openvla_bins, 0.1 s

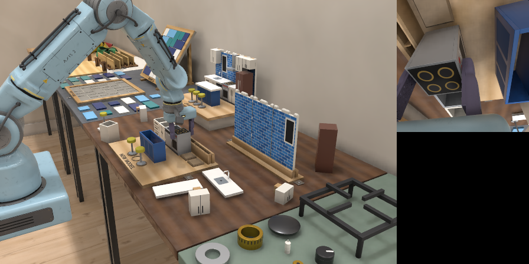R -82 11 1265, 2 92 38, -88 20 -44, 59. Base. Camera 568, -2 -92 -38

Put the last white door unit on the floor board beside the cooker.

128 124 126 128 128 128 210 128 128 128
